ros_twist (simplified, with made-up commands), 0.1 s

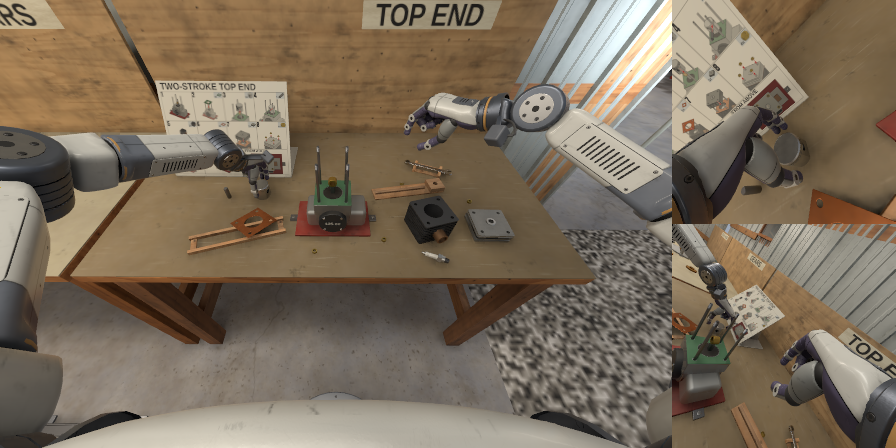R 638 -184 265, 33 38 -87, 57 66 50, 17, tips 15 24 124, 15 69 126, 7 43 74, -10 41 66, -21 39 60. L 727 244 45, 0 0 -100, -100 10 0, 71, tips 15 -4 125, 23 -90 126, 6 -91 125, -10 -40 66, -22 -39 60. Base. Head 0 50. Camera 127 0 570, 64 0 -77, 0 -100 0

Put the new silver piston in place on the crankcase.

right_twist: {linear: {x: 0.000, y: 0.000, z: 0.000}, angular: {x: 0.00, y: 0.00, z: 0.00}}
right_gripper: {position: 0.017}
right_thumb: {thumb_x: 0.000, thumb_y: 0.000, thumb_z: 0.000}
right_index: {index_x: 0.000, index_y: 0.000, index_z: 0.000}
right_middle: {middle_x: 0.000, middle_y: 0.000, middle_z: 0.000}
right_ring: {ring_x: 0.000, ring_y: 0.000, ring_z: 0.000}
right_little: {little_x: 0.000, little_y: 0.000, little_z: 0.000}
left_twist: {linear: {x: 0.000, y: 0.000, z: 0.000}, angular: {x: 0.00, y: 0.00, z: 0.00}}
left_gripper: {position: 0.068}
left_thumb: {thumb_x: 0.001, thumb_y: -0.064, thumb_z: -0.001}
left_index: {index_x: 0.000, index_y: 0.056, index_z: 0.000}
left_middle: {middle_x: 0.000, middle_y: 0.061, middle_z: 0.000}
left_ring: {ring_x: 0.000, ring_y: 0.000, ring_z: 0.000}
left_little: {little_x: 0.000, little_y: 0.000, little_z: 0.000}
cmd_vel: {linear: {x: 0.000, y: 0.000}, angular: {z: 0.00}}
head: {pan: 0.00, tilt: 0.00}
